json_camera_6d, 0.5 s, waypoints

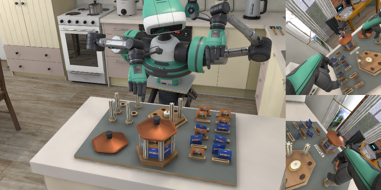R -3 7 1179, 3 88 47, 9 47 -88, 18, tips 15 24 125, 15 70 125, 6 43 73, -10 40 63, -21 40 57. L 276 -132 1142, 5 88 47, 32 -46 83, 29, tips 15 -16 124, 15 -77 126, 6 -43 74, -10 -40 66, -22 -39 60. Base. Camera 718, -3 -88 -47
{"right": {"position": [-0.003, 0.007, 1.179], "rotation": [0.995, -0.068, 0.069, 0.093, 0.469, -0.878], "gripper": 0.018, "thumb": [0.015, 0.024, 0.125], "index": [0.015, 0.070, 0.125], "middle": [0.006, 0.043, 0.073], "ring": [-0.010, 0.040, 0.063], "little": [-0.021, 0.040, 0.057]}, "left": {"position": [0.276, -0.132, 1.142], "rotation": [-0.945, -0.112, 0.306, 0.323, -0.459, 0.828], "gripper": 0.029, "thumb": [0.015, -0.016, 0.124], "index": [0.015, -0.077, 0.126], "middle": [0.006, -0.043, 0.074], "ring": [-0.010, -0.040, 0.066], "little": [-0.022, -0.039, 0.060]}, "base": [0.000, 0.000, 0.000]}

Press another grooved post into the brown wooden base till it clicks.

{"right": {"position": [-0.066, 0.013, 1.195], "rotation": [0.999, -0.031, 0.012, 0.025, 0.484, -0.875], "gripper": 0.018, "thumb": [0.015, 0.024, 0.125], "index": [0.015, 0.070, 0.125], "middle": [0.006, 0.043, 0.074], "ring": [-0.010, 0.040, 0.066], "little": [-0.021, 0.040, 0.059]}, "left": {"position": [0.276, -0.132, 1.142], "rotation": [-0.946, -0.116, 0.302, 0.321, -0.459, 0.829], "gripper": 0.029, "thumb": [0.015, -0.016, 0.124], "index": [0.015, -0.077, 0.126], "middle": [0.006, -0.044, 0.073], "ring": [-0.010, -0.041, 0.066], "little": [-0.022, -0.040, 0.059]}, "base": [0.000, 0.000, 0.000]}
